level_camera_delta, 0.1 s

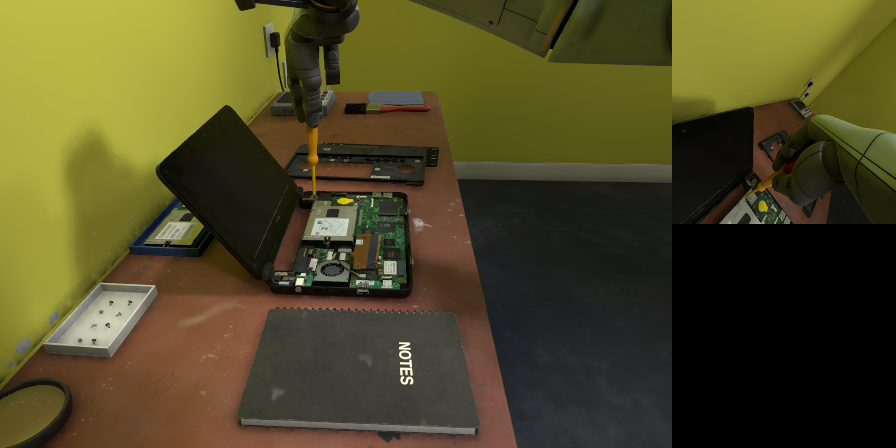R -43 190 670, 0 100 8, -21 -8 97, 4, tips 20 45 148, 31 66 149, 8 69 150, -14 52 67. Camera 359, -2 49 87, 100 4 0

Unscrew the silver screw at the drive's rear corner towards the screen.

R498500500501529499496t502517494i498490496m500491496r500500500
